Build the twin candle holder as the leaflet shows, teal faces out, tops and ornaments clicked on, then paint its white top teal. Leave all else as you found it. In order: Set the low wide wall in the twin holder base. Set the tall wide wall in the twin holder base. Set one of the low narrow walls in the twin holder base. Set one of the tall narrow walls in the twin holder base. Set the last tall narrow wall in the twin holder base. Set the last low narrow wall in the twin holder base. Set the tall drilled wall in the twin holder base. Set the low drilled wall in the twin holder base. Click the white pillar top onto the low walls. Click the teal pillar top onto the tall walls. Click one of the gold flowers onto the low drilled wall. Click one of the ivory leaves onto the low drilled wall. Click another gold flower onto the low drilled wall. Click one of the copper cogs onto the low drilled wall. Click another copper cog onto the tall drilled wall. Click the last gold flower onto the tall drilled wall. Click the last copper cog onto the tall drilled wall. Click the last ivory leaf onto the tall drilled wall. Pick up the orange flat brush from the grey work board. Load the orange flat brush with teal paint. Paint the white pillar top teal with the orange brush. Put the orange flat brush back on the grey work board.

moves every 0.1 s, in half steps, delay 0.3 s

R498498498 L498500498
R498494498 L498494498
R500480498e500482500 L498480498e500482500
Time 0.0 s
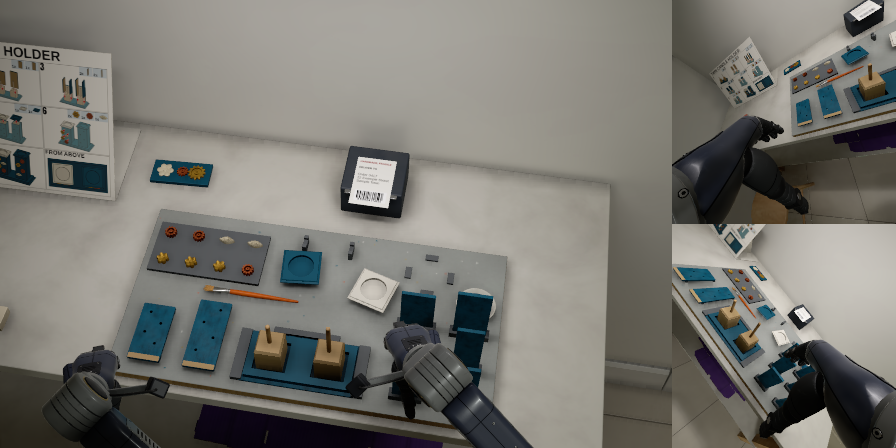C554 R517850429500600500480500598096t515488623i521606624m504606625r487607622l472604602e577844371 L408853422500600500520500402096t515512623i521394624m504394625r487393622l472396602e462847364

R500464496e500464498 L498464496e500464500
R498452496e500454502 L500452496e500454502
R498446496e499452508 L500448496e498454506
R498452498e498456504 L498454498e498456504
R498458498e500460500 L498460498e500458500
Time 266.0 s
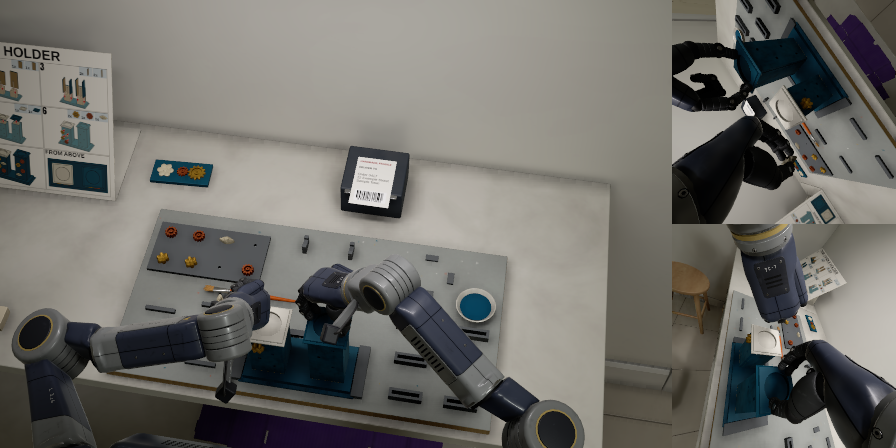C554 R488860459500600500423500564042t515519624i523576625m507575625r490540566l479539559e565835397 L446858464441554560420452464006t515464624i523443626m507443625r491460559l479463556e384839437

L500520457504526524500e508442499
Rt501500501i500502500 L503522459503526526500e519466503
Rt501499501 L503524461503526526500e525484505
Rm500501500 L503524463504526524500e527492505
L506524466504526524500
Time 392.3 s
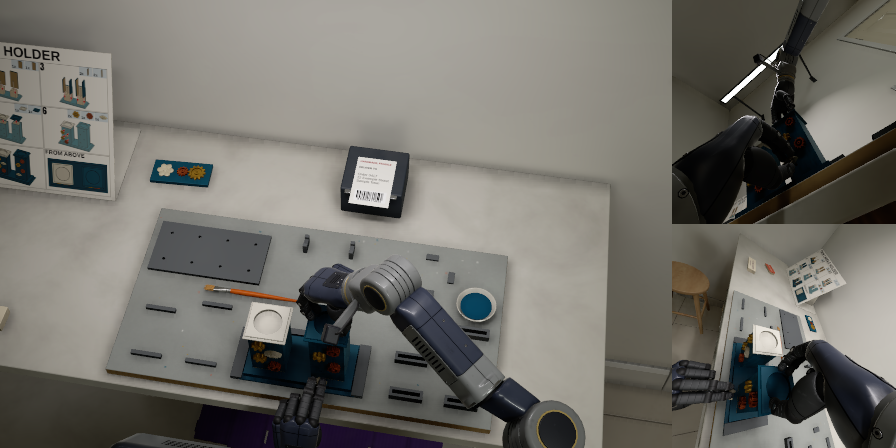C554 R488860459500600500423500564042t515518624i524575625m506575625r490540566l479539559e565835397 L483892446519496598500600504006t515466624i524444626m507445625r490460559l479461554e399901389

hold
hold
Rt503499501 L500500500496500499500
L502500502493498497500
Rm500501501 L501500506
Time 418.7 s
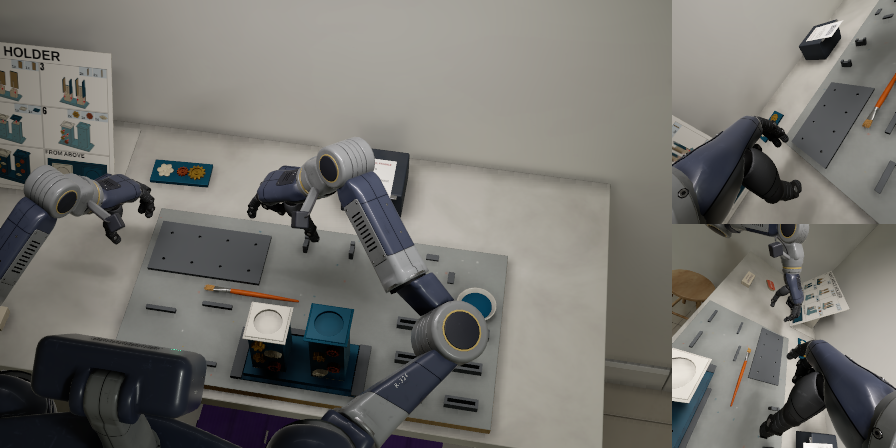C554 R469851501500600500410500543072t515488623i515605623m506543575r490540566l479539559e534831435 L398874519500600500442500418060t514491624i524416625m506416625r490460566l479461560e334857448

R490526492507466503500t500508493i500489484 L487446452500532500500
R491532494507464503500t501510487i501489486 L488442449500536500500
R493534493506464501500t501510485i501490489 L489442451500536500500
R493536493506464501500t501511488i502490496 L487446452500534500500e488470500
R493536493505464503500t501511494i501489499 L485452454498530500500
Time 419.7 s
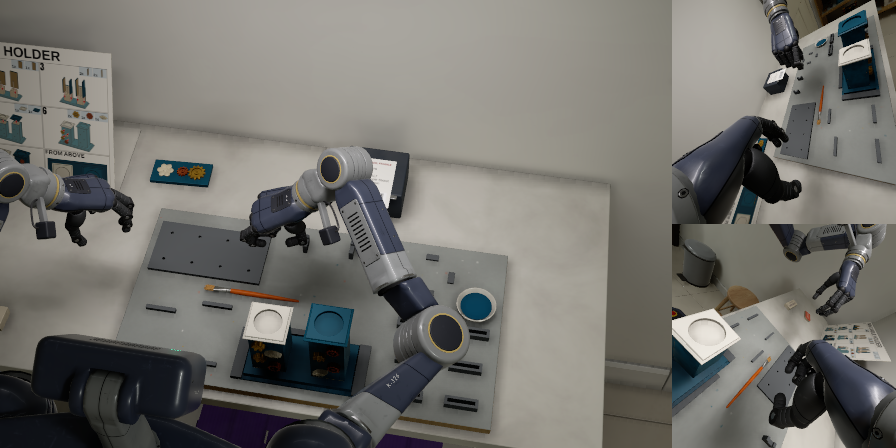C554 R465864499494600507401495490018t517523607i517567607m506543575r490540566l479539559e528841438 L392853499500600501411500454060t514491624i524416625m506416625r490460566l479461560e327849445

R493534495507464503500r500500501
R491536496505464503500t501504500m500500501
R491536496504464501500t500507497i501492497m500500499r500500499l500500499
R493534495506464501500t500501500i500500501m500500501r500500499l500500501e472496515
R493534495507464503500i500501501r500501500
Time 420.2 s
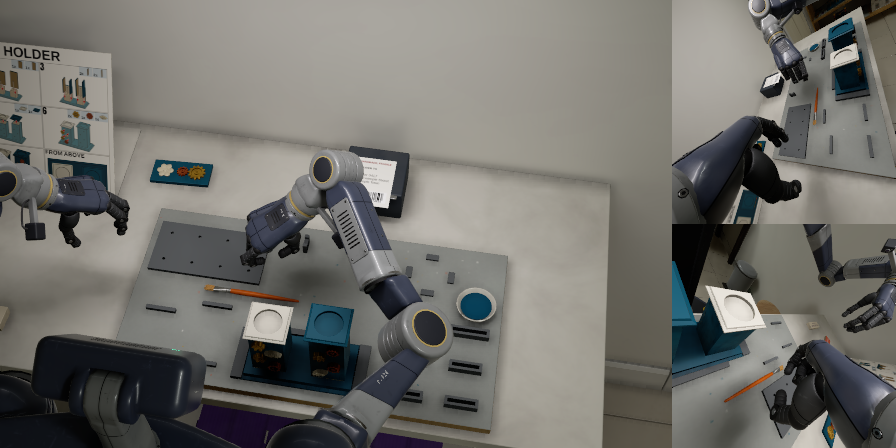C554 R462874498489599510410494456013t517527606i518565607m506543574r490540566l479539559e522845442 L391852497500600501409500458060t514491624i524416625m506416625r490460566l479461560e327849445

R491534496507464503500r500500501l500500501
R491536496507464503500
R491536496506464501500
R489534496506464501500
R489530496507466503500
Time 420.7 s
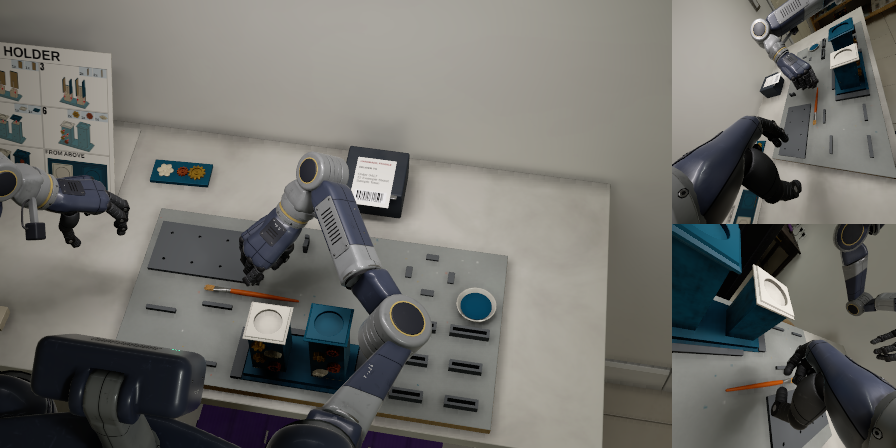C554 R460885498483598511430496428010t517529606i518564608m506543575r490541566l478539560e514846445 L391852497500600501409500458060t514491624i524416625m506416625r490460566l479461560e327849445

R489528496505470503500
R491522498504476501500
R496514499504484499500
R500504498502492500500
hold
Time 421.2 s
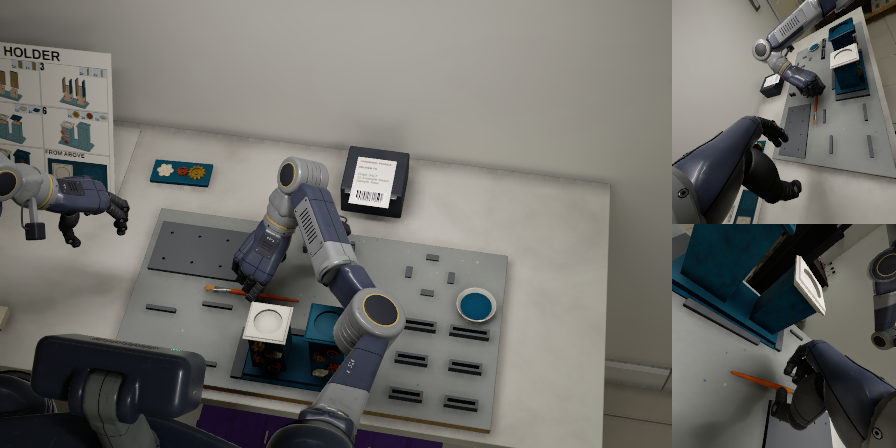C554 R456894497477597509457499410010t517529606i518565608m506543575r490540566l478539560e504847449 L391852497500600501409500458060t514491624i524416625m506416625r490460566l479461560e327849445

hold
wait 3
L503498495
hold
hold
L502498498
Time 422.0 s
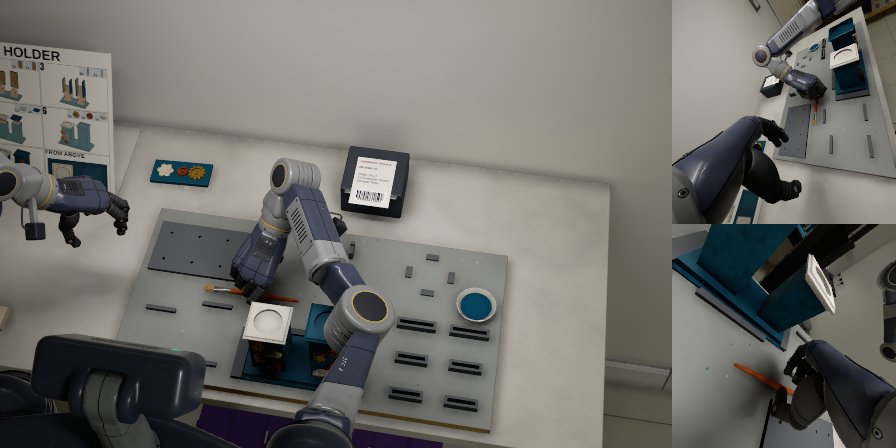C554 R455896497476597509465500407010t517529606i518565608m506543575r490540566l478539560e501846449 L391852497500600501409500458060t514491624i524416625m506416625r490460566l479461560e327849445

hold
R499502496
R500514498
R500526498500498500500
R500530498
R500526498
R501520496
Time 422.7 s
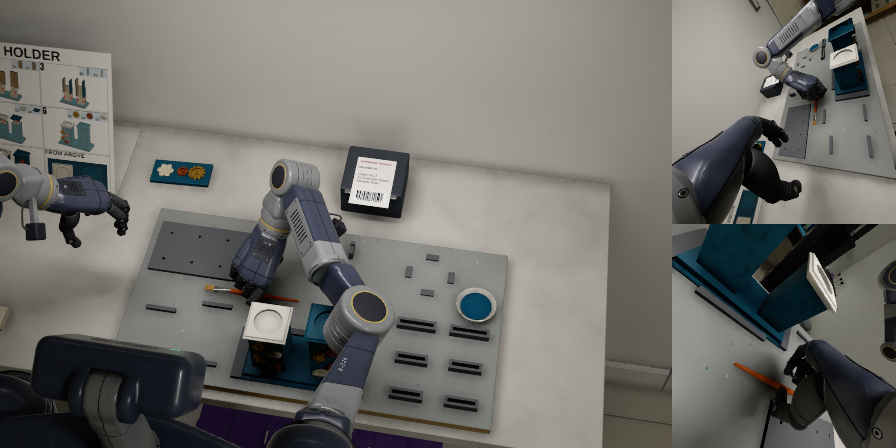C554 R455897497476597509465500407010t517529606i518565608m506543575r490540566l478539560e501847449 L391852497500600501409500458060t514491624i524416625m506416625r490460566l479461560e327849445

R501512496
hold
hold
Ri499502501
hold
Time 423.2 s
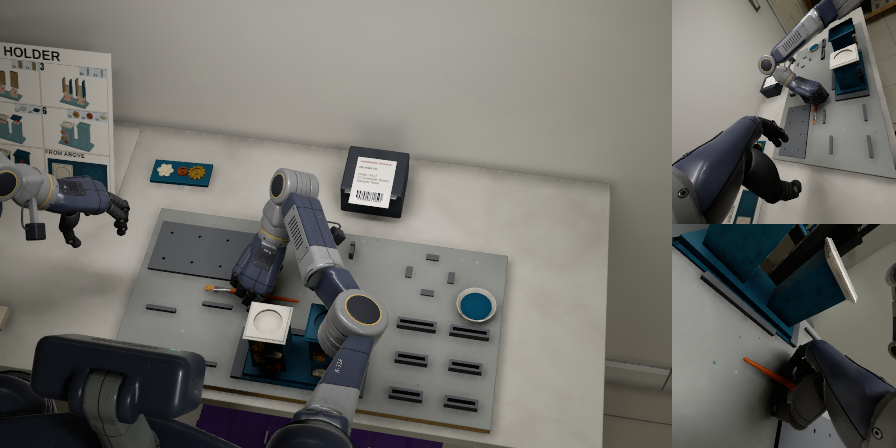C554 R455903497476597508465499406010t517529606i518564607m506543575r490540566l478539560e499849449 L391852497500600501409500458060t514491624i524416625m506416625r490460566l479461560e327849445

R504504497t500504500i500497501
Rt500505500
Ri500496501
Ri500496501
Rt500502500i500496501
Ri500496501
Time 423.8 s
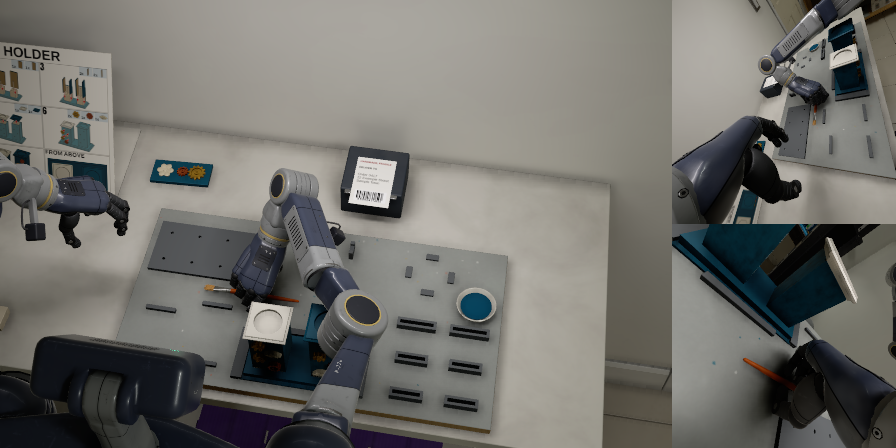C554 R455903497476597508465499406006t517532606i518562607m506543575r490540566l478539560e499849449 L391852497500600501409500458060t514491624i524416625m506416625r490460566l479461560e327849445

R504504499502500500500t500502500i500496501
Rt500502500i500496501
Rt500502500i500496501
Rt500498500i500500501
Rt500500499i500498499m500500498r500500499l501500499
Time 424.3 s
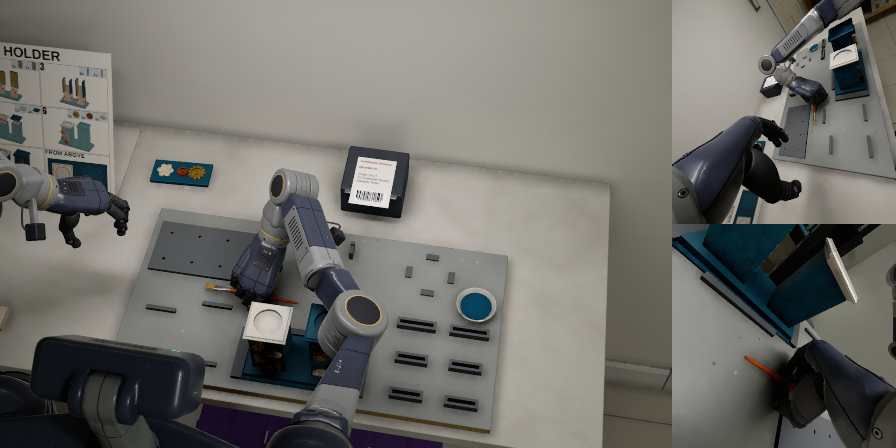C554 R455903497476597508466500406000t517535606i518558607m506543575r490540566l478539560e499849449 L391852497500600501409500458060t514491624i524416625m506416625r490460566l479461560e327849445

Rt501502498i501497498m500500497r500500497l501500497
Rm500500497
R502504500t501503499m500500497r500500497l501500497
Ri500497500m500500497r500500497l501500497
Rm500500497r500500497
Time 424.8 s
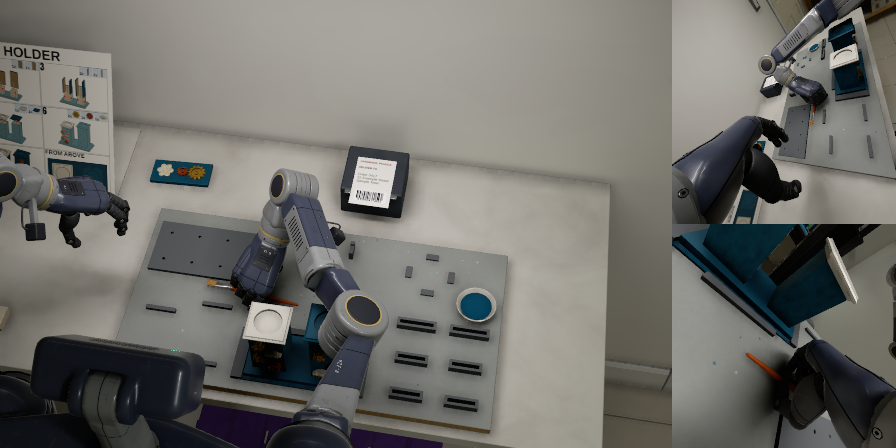C554 R455903497476597509466500406000t518536605i519557606m506543572r490540565l479539558e499849449 L391852497500600501409500458060t514491624i524416625m506416625r490460566l479461560e327849445

Rt500502499m500500497r500500497l500500498
Rt500503498i501496499m500500497l500501498
R502498500t500507496i501493497m500500497r500501498
R502492500t501509496i502491496r500501498l500501498
R502486498t501509496m500501498e503486504
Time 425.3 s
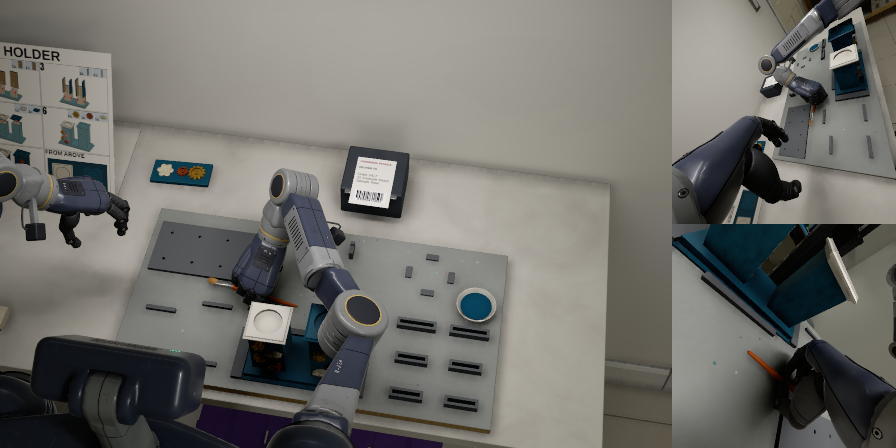C554 R455903497476597508466500406000t518536605i519557607m506543568r490540560l479539555e499849449 L391852497500600501409500458060t514491624i524416625m506416625r490460566l479461560e327849445

R501480496t501507498i501493497m500501498r500501498l500501498
R503478495t500503499i499496498m500501498
R502476498i500496498m500501498
R502472498r499501499l500501499
R501474496
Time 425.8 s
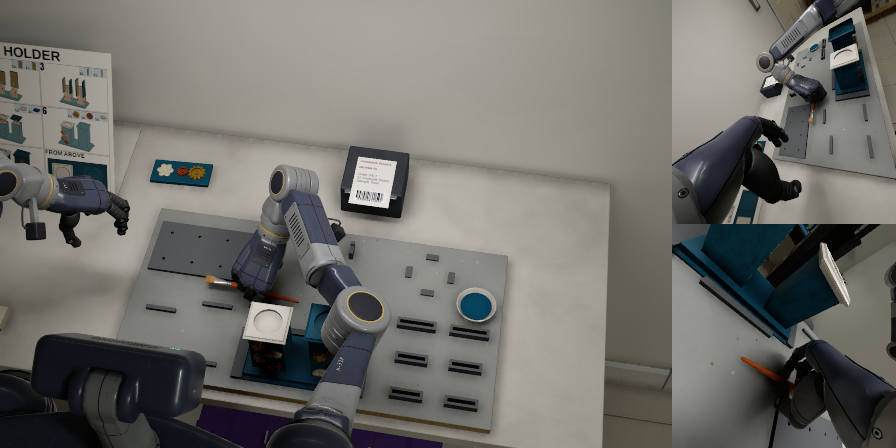C554 R455900497476597509465500406000t517537606i519556608m506544564r490541557l478541552e500847449 L391852497500600501409500458060t514491624i524416625m506416625r490460566l479461560e327849445

R501484496
Rt501504498i501495497r500501499
hold
hold
Rl501499502
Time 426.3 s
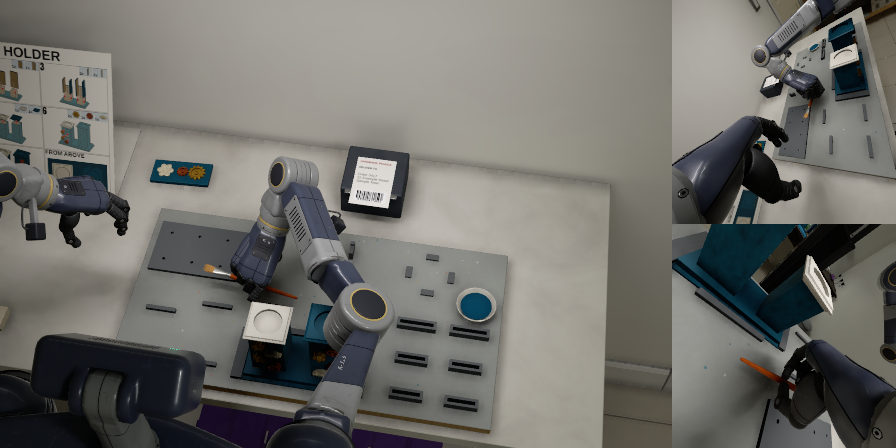C554 R455895497476597509466500406000t517537606i519556608m506545563r490542556l478542551e501845450 L391852497500600501409500458060t514491624i524416625m506416625r490460566l479461560e327849445

hold
Rl501499502
Rl501499501
Rl501498501
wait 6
R501498496
hold
hold
R502494500498508500500
R503490504498518500500
R505488505498528502500
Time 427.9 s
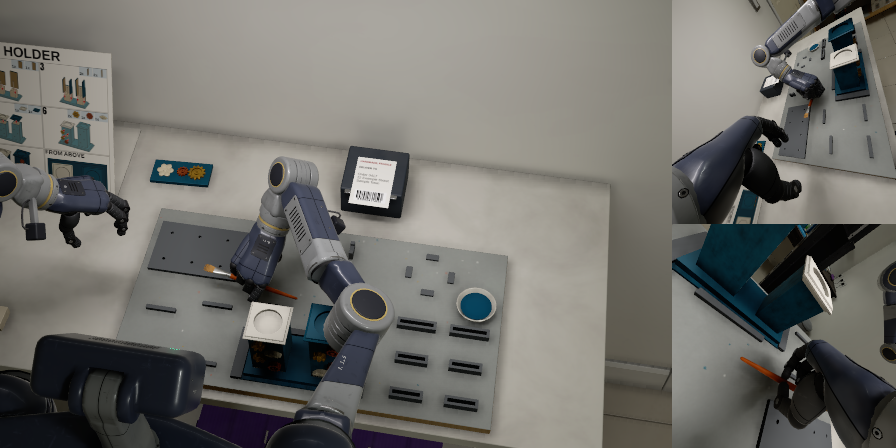C554 R455895497476597509465500406000t518537606i519556608m506545563r490543556l479539553e501845450 L391852497500600501409500458060t514491624i524416625m506416625r490460566l479461560e327849445

R505488507496534503500
R508488509496538501500
R506488509496538501500
R508488511496538503500e530506488 L502498498
R510488510496538503500
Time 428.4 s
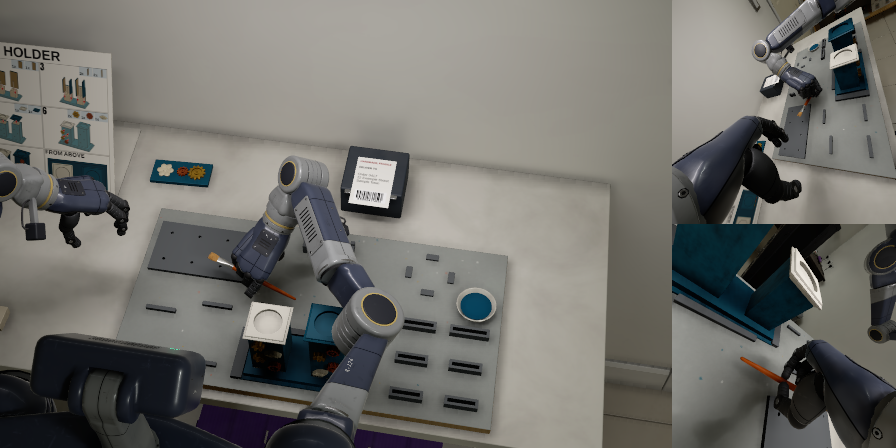C554 R456893499477597511448498415000t518537606i519556608m506545563r490543556l479539553e505846448 L391852497500600501409500458060t514491624i524416625m506416625r490460566l479461560e327849445

R510490510496538503500
R510492510496538503500
R510492510496538503500
R512492510496538501500
R512494512496538501500e525506483
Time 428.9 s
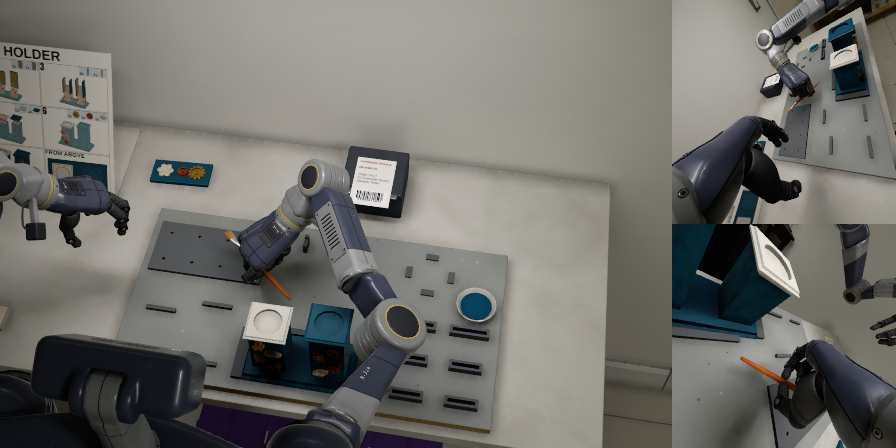C554 R458890503481597515421494439000t518537606i519556608m506545563r490543556l479539553e514849445 L391852497500600501409500458060t514491624i524416625m506416625r490460566l479461560e327849445

R512494512496538503500e525506483
R512494510496538503500e523508483
R514496510496536501500
R514498512498536500500
R512498512498538502500
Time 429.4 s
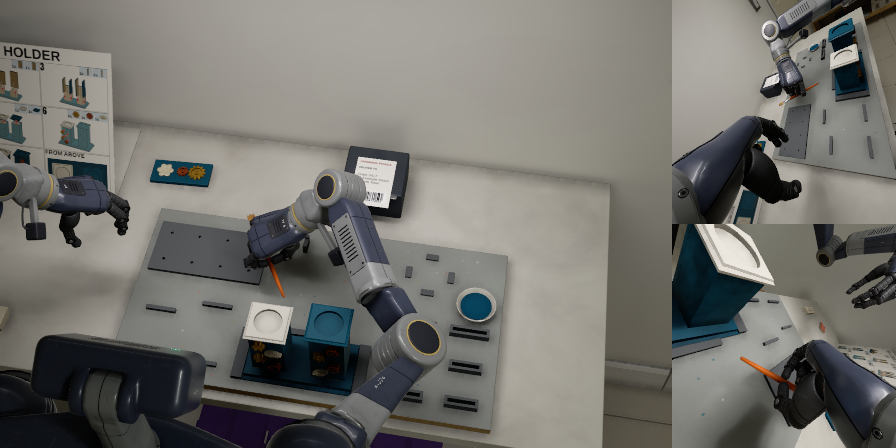C554 R461888507486598517404491472000t518537606i519556608m506545563r490543556l479539553e521852440 L391851497500600501409500458060t514491624i524416625m506416625r490460566l479461560e327849445

R512498510496538503500
R514498510496538501500
R514498510496538501500e520498486
R514498510496538503500
R514498512496538503500
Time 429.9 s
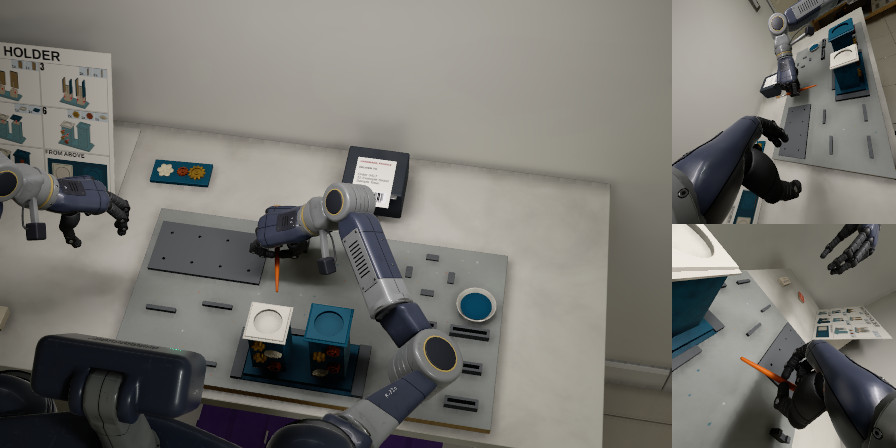C554 R464888510491598517401489508000t518537606i519556608m506545563r490543556l479539553e527855435 L391852497500600501409500458060t514491624i524416625m506416625r490460566l479461560e327849445

R514500510496538501500
R514502510496538501500
R514500510496538501500
R514500510496538501500
R514500510496538501500e507490497
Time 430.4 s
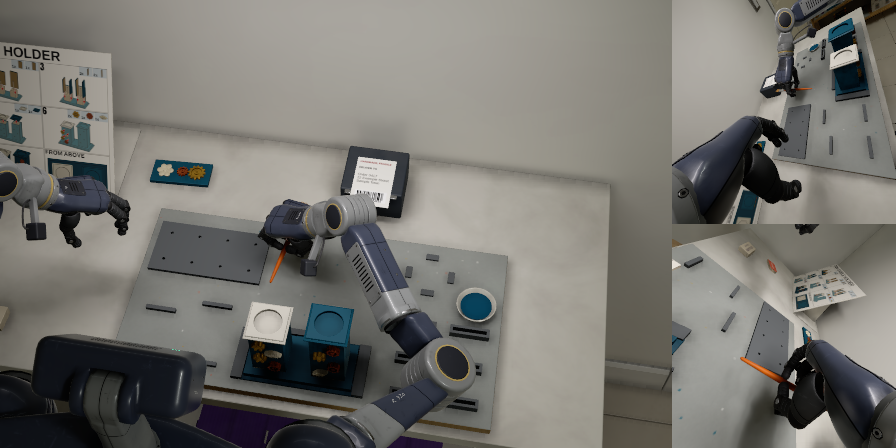C554 R468888514496599516411489543000t518537606i519556608m506545563r490543556l479539553e532855431 L391851497500600501409500458060t514491624i524416625m506416625r490460566l479461560e327849445

R514502510496538501500e508486499
R516502509496538501500
R516502509498538502500
R514502510498538502500
R514504508496538501500
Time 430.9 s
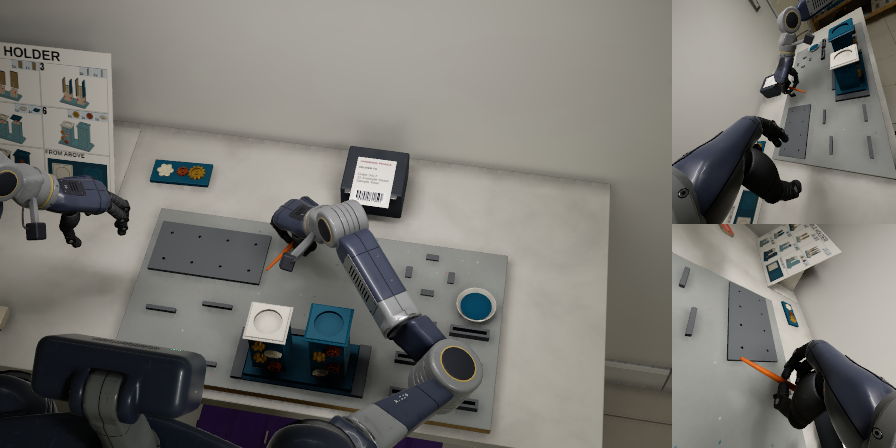C554 R472889517500599512432491573000t518537606i519556608m506545563r490543556l479539553e534853430 L391852497500600501409500458060t514491624i524416625m506416625r490460566l479461560e327849445

R514504508494538501500
R516504507496538501500e492490512
R516504509496538501500e490488514
R516504507496538501500
R516506507496538501500
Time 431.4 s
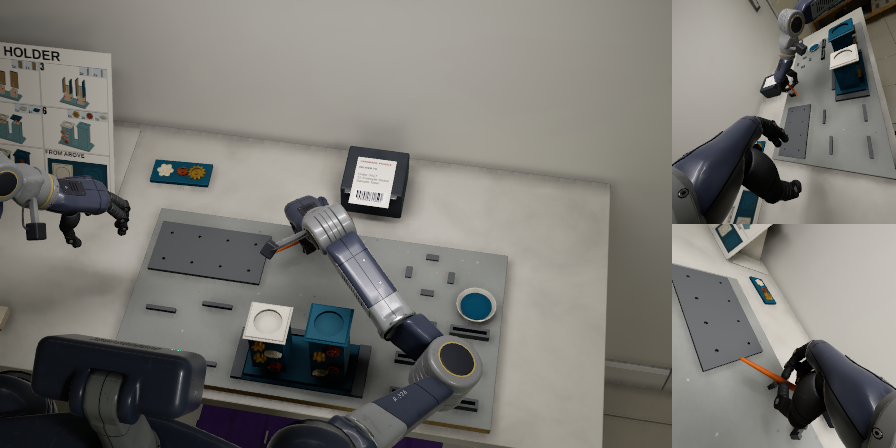C554 R476890520502600508463493592000t518537606i519556608m506545563r490543556l479539553e534852431 L391851497500600501409500458060t514491624i524416625m506416625r490460566l479461560e327849445

R514506508496538501500
R515506505496538501500
R513506504496534501500
R513508502498532500500
R510508500498526500500e486492513
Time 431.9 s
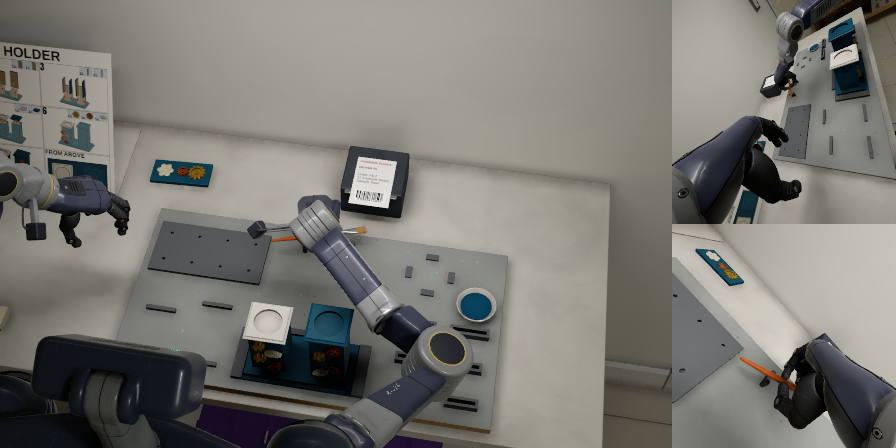C554 R481892522503600503498497600000t518537606i519556608m506545563r490543556l479539553e530850434 L391851497500600501409500458060t514491624i524416625m506416625r490460566l479461560e327849445

R508504499498518500500e490492510
R504500499
hold
hold
hold
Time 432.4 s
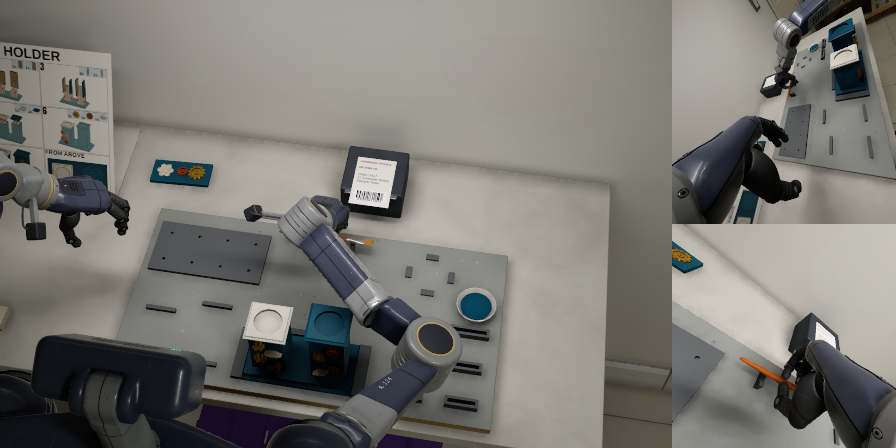C554 R483894523503600499525500597000t518537606i519556608m506545563r490543556l479539553e527849437 L391851497500600501409500458060t514491624i524416625m506416625r490460566l479461560e327849445

R500510498500502498500
R500522498497502496500
R500520498
R500512498
R500508498
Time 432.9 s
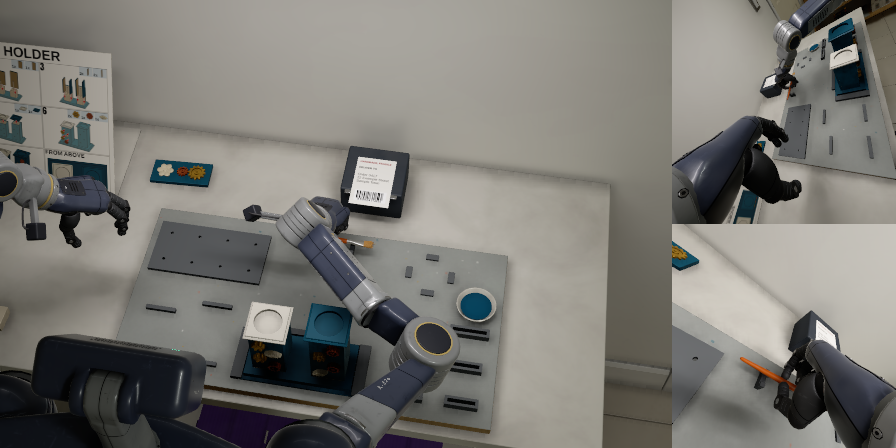C554 R483896524504600499526500596000t518537606i519556608m506545563r490543556l479539553e526850437 L391851497500600501409500458060t514491624i524416625m506416625r490460566l479461560e327849445

R500508498
hold
hold
hold
Rt500502499i500497499l500499501
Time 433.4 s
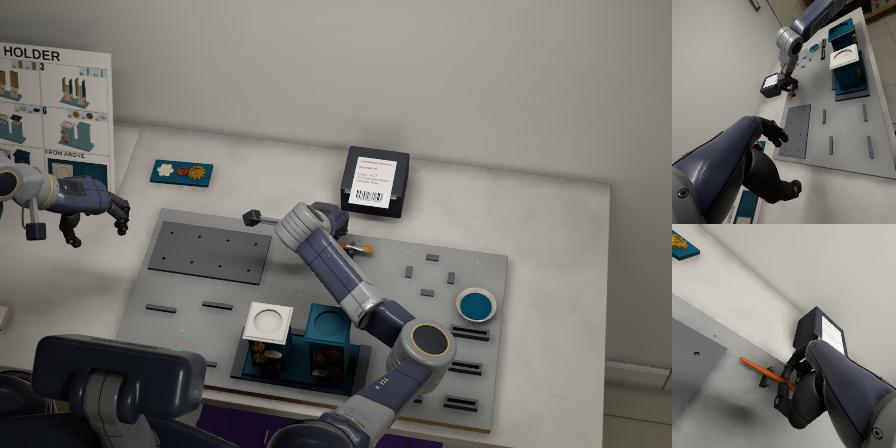C554 R483899524505600498526501597000t518537606i519556608m506545563r490543556l479539553e525852438 L391852497500600501409500458060t514491624i524416625m506416625r490460566l479461560e327849445

Rt501500500i500499500l500500501
Rt500498500i500502500l500501500
Rt500497500i500503499l500501500
Rt500496500i500504500
Rt500493501i499509500m500499503r500499502l501500501
Rm500499506r500497503l500500503
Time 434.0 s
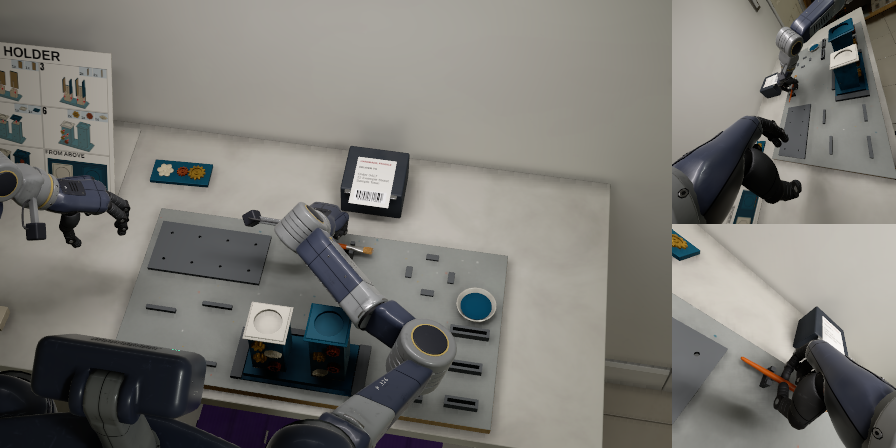C554 R483899524504600498526501597000t518536606i519556608m506545563r490543556l478539553e525852438 L391852497500600501409500458060t514491624i524416625m506416625r490460566l479461560e327849445

Ri499506500r500498506
Rt500498500i499502500m500500506r500499504l500500503
Rm500500506l501501503
R502492498r500501504l501500502
R502480498
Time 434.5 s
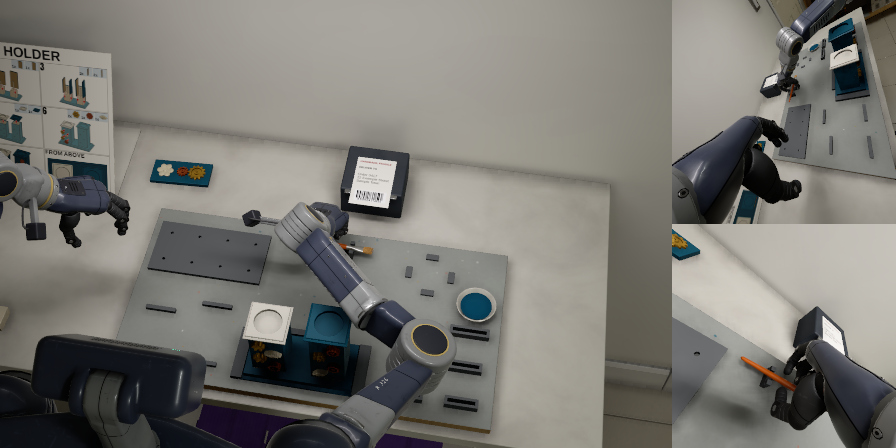C554 R483899524504600498526501597012t518529607i518566608m506544568r490540559l478539556e525852438 L391852497500600501409500458060t514491624i524416625m506416625r490460566l479461560e327849445

R507472497r500500502l500500501
R515474495502496502500r500500502l500500501
R523478492503492504500r500499501
R529482490501492506500
R527484491501492506500e525494481
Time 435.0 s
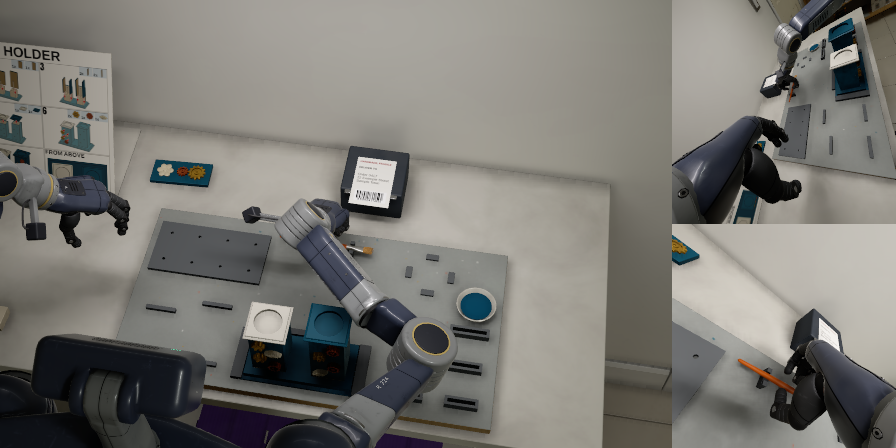C554 R484896523505600498526501597013t518528606i518566608m506544574r490541565l478540558e526851438 L391852497500600501409500458060t514491624i524416625m506416625r490460566l479461560e327849445

R525486491501492506500l501499500
R519488494501494504500
R509494496
hold
hold
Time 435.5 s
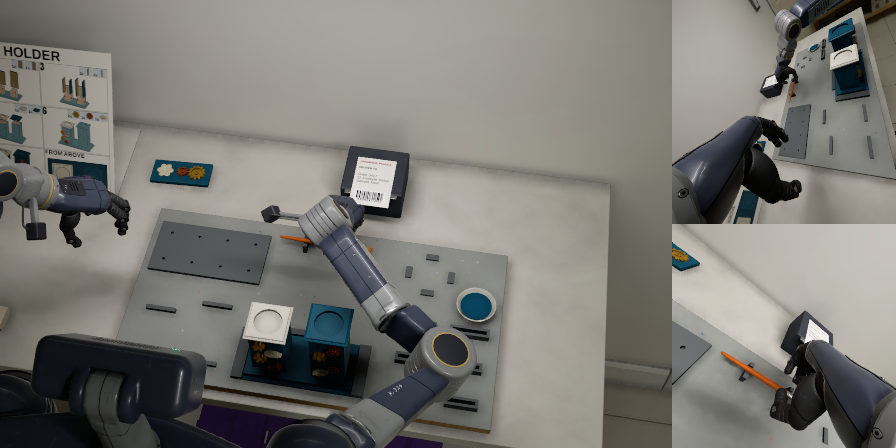C554 R490891522500600500519500598013t518528606i518566608m506544574r490540566l478539559e532850432 L391851497500600501409500458060t514491624i524416625m506416625r490460566l479461560e327849445

Rt500499501i499501502m500500501
Rt500493509i499509511m499500512
Rt501479517i500524517m498512534
Rt501470516i503533513m499541547
Rt498469507i505525505m501555538
Rt497481501i506512501m502549517
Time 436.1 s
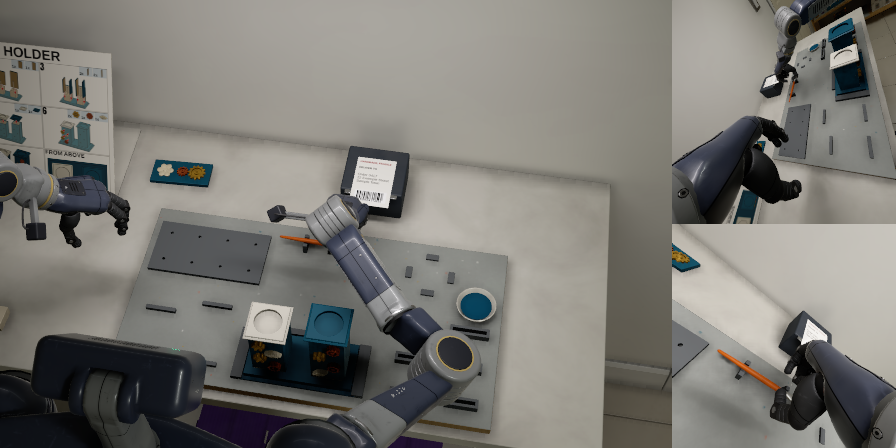C554 R491890522499600500518500598016t518526609i517569612m506543577r490540566l479539559e533850432 L391852497500600501409500458060t514491624i524416625m506416625r490460566l479461560e327849445

Rt497490498i505506499m501528502
hold
hold
Ri500501500m500501500
hold
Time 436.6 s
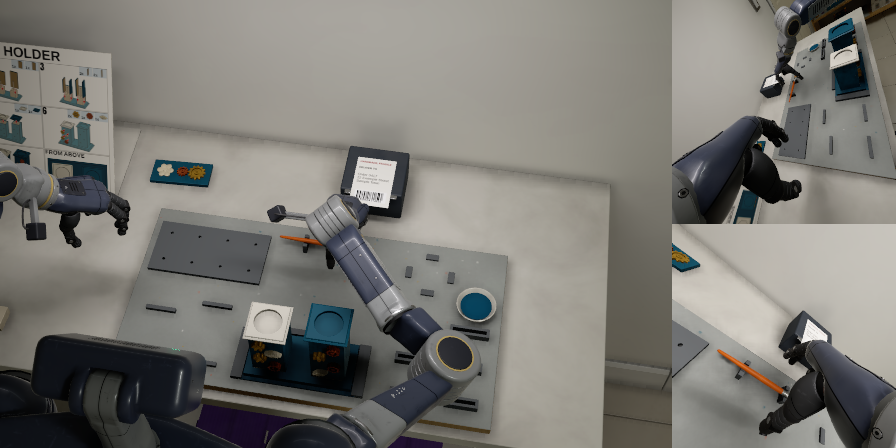C554 R491890522499600500518500598096t516489624i523604625m506603626r490540566l479539559e533850432 L391852497500600501409500458060t514491624i524416625m506416625r490460566l479461560e327849445

hold
hold
hold
hold
hold
hold
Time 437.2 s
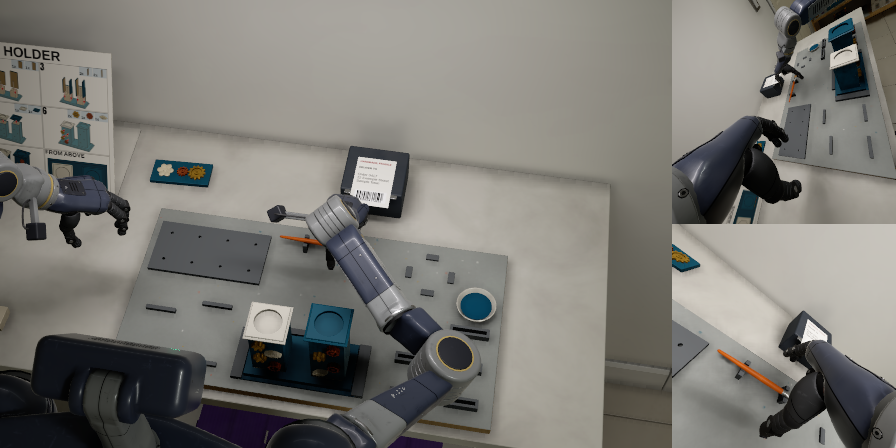C554 R491890522499600500518500598096t515488623i524606624m506606625r490540566l479539559e533850432 L391852497500600501409500458060t514491624i524416625m506416625r490460566l479461560e327849445

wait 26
Rt500506502i500498501m500497500
Rt500517502i500489501m500489500
Rt500517501i500489501m500488500
Rt500512500i500488500m500488500
Rt500510500i500489500m500488500
Rt500514500i500488500m500488500
Rt500515500i500488500m500488500
Rt500511500i500489500m500488500
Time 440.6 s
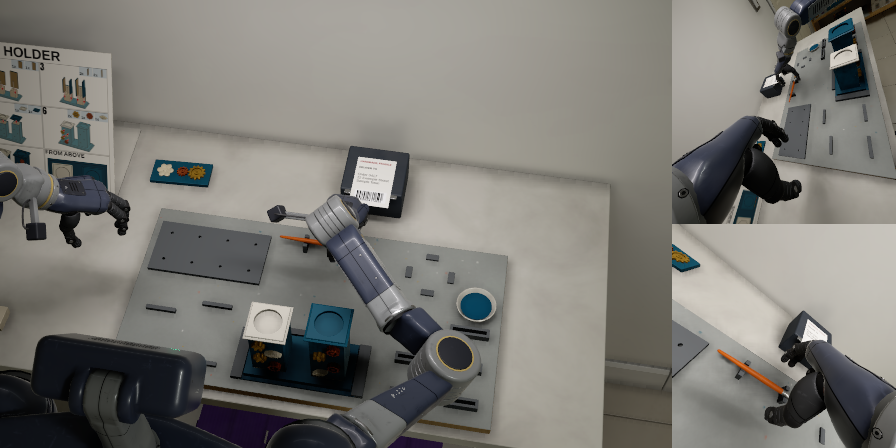C554 R491890522499600500518500598072t515506624i524592625m506592625r490540566l479539559e533850432 L391852497500600501409500458060t514491624i524416625m506416625r490460566l479461560e327849445

Rt500509500i500488500m500488500
Rt500508500i500488500m500488500
Rt500500499i500497500m500497500
Rt501515496i499492498m500492498r500500499l500501499
Rt500503500i500495500m500495500r500500501l500500501
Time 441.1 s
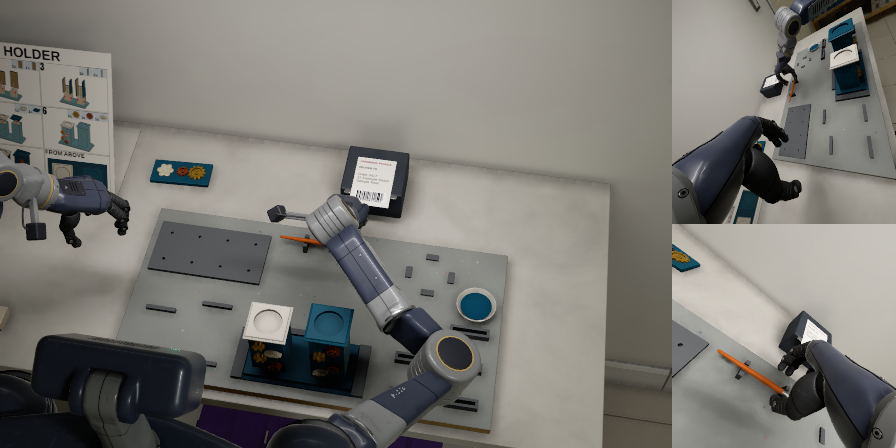C554 R491890522499600500518500598035t515523625i524573626m506573625r490540566l479539559e533850432 L391852497500600501409500458060t514491624i524416625m506416625r490460566l479461560e327849445

Rt501515496i499490498m500491497r500500499l500500499
Rt499494502i500501501m500500501r500500501l500500501
Rt500506499i500497499m500497499r500501500l500500499
Rt502518493i499491497m500491497r500501498l500501498
R500502498t500497501i501501501m500501501r500500501l500500501
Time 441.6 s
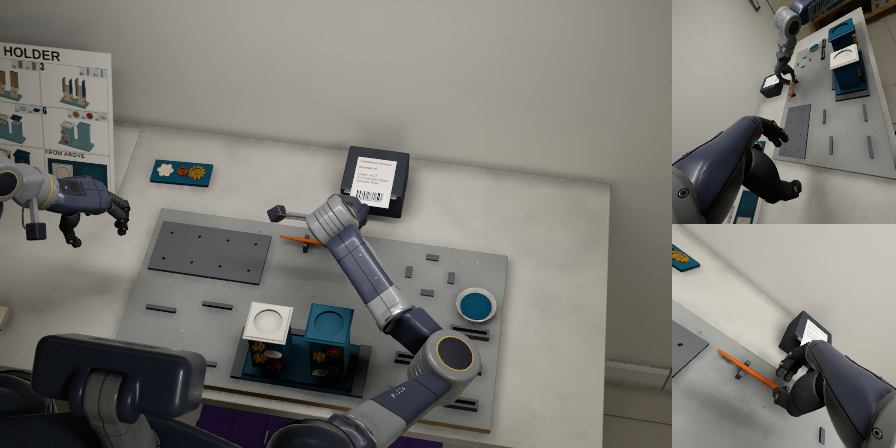C554 R491890522499600500518500598012t516536622i523562624m506562624r490540565l479539559e533850432 L391852497500600501409500458060t514491624i524416625m506416625r490460566l479461560e327849445

R500508498t499490503r500500501l500500501
R502510498i501507502
R501510496
R501510496500502502500
R500510498
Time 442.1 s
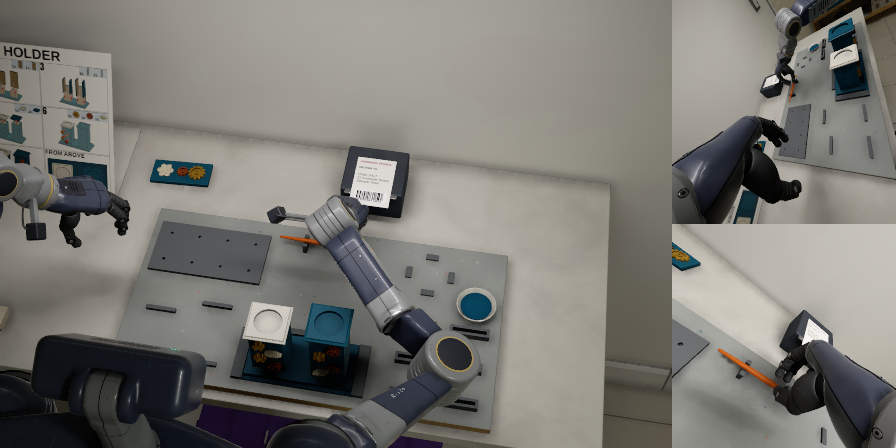C554 R491892522499600500518500598015t515533624i524563626m506563625r490540566l478539559e533850432 L391852497500600501409500458060t514491624i524416625m506416625r490460566l479461560e327849445

R500510498
R500510498
hold
hold
hold
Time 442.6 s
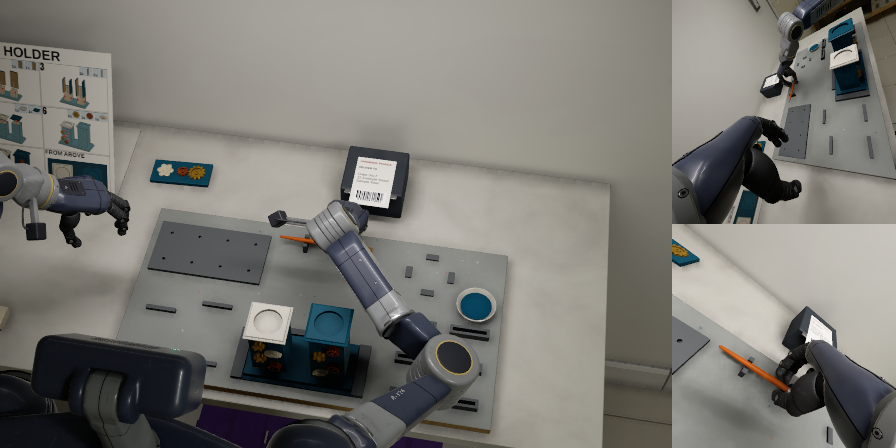C554 R491895521498600500519500598020t515529625i524564625m506564625r490541566l478539559e533852431 L391852497500600501409500458060t514491624i524416625m506416625r490460566l479461560e327849445

Rt500507500i500495500m500495500
hold
Rt500507500i500495500m500495500
Rt500506500i500495500m500495500
Rt500505500i500495500m500495500
Rt500502499i500499499m500499499
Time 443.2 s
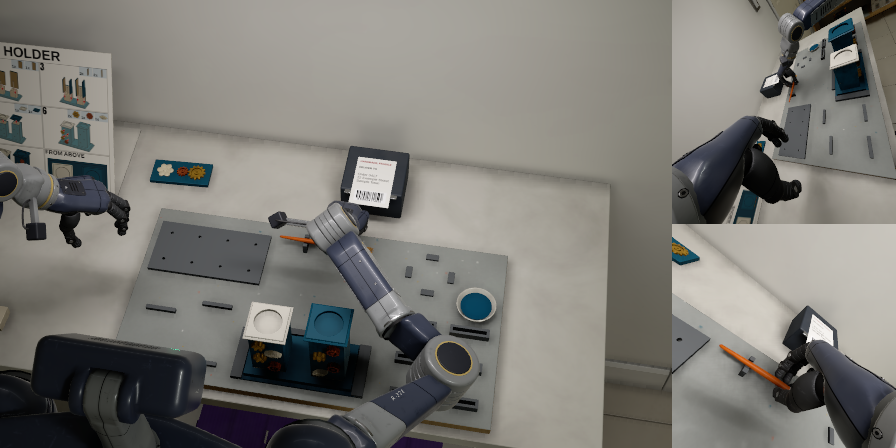C554 R491895522498600500519500598010t515535625i524560625m506560625r490541566l478539559e533853431 L391852497500600501409500458060t514491624i524416625m506416625r490460566l479461560e327849445

Rt501507497i499498499m500498498r500500499l501500499
Rt501511496i499497499m500497498r500500497l501500497
Rt501510497i499496499
Ri499495498m500496498r500500497
Rm500495498r500500497l501500498
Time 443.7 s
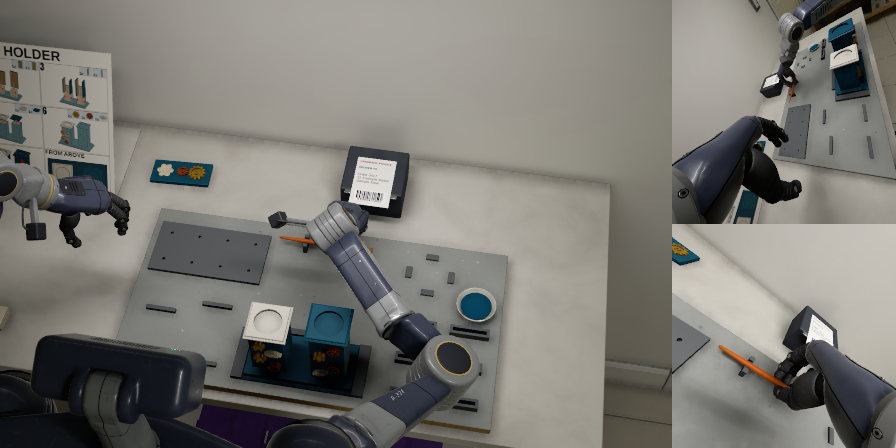C554 R491895522498600500519500598006t515537625i524558625m506558625r490541566l479539559e533853431 L391852497500600501409500458060t514491624i524416625m506416625r490460566l479461560e327849445

Rl501501498
Rr500500497l500500498
Rt502516494i499492498m499493497r500500497l500500498
Rt504529486i497486494m499486493r500501498l500501498
Rt506541475i496479490m498480488r499501498
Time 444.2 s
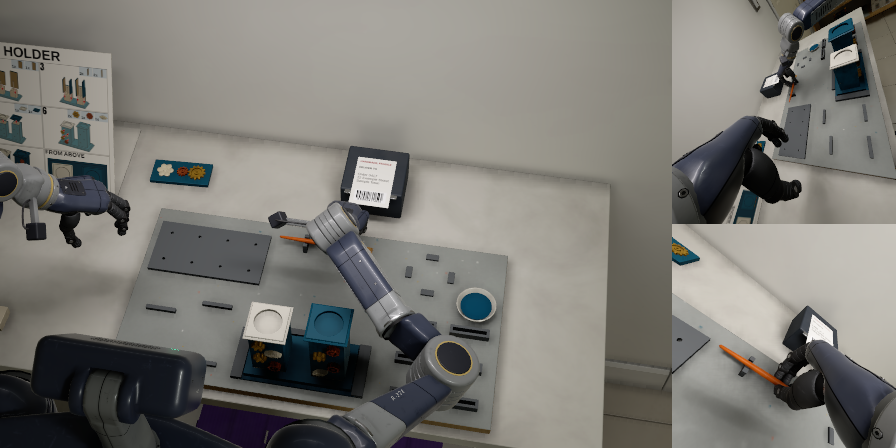C554 R491895522498600500519500598005t515538624i524558625m506558625r490540561l479540555e533853431 L391852497500600501409500458060t514491624i524416625m506416625r490460566l479461560e327849445

Rt506540476l500501499
Rm498481489r499501498l500501499
Rt507531481i499485493m497482490r500501498l500501498
Rt506526485i500487494m498484491
Rt507525486i500488495m499485492r500501499l502497502
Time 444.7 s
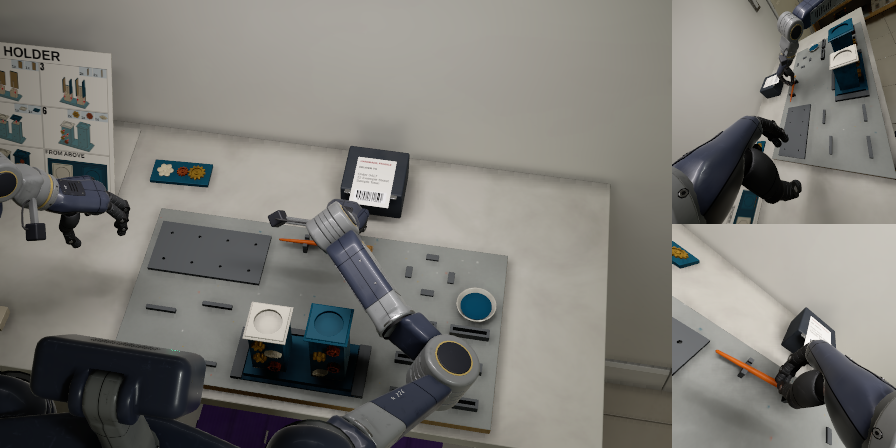C554 R491894522498600501519500598000t514547621i521553623m508556625r490541558l479541553e533852431 L391851497500600501409500458060t514491624i524416625m506416625r490460566l479461560e327849445

hold
R501512496i496488494
Rt505525485m498486492
Rt504526485
hold
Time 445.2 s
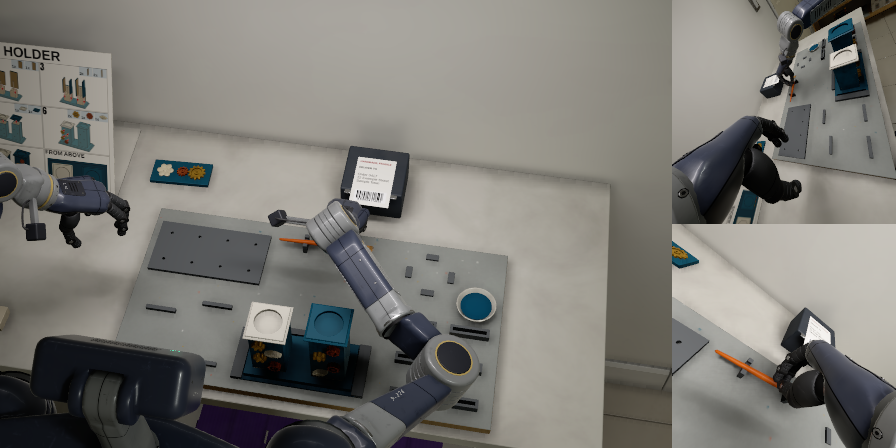C554 R492894522499600501519500598000t515547621i525552624m508555625r490542557l480539553e533852431 L391851497500600501409500458060t514491624i524416625m506416625r490460566l479461560e327849445

Rl500499501
Rm497489494
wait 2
R499500496
R499486496
R500476498
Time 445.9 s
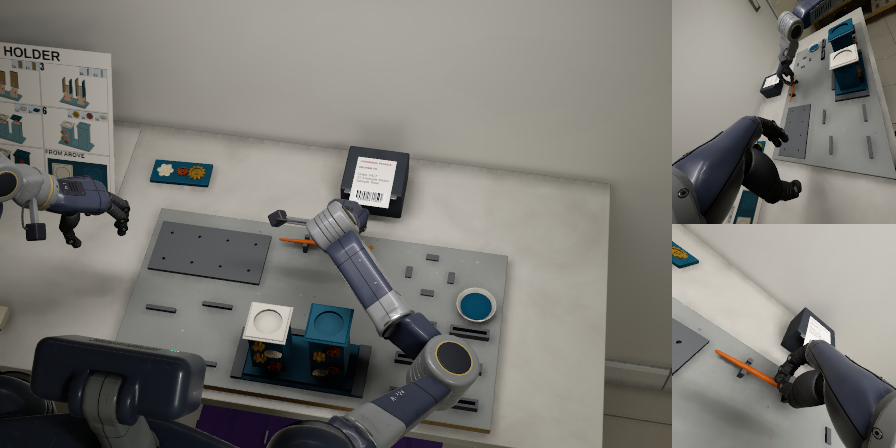C554 R491894522499600501519500598000t514547621i522552623m510556625r490542557l479538554e533852431 L391851497500600501409500458060t514491624i524416625m506416625r490460566l479461560e327849445

R500472498
R499480496
hold
hold
hold
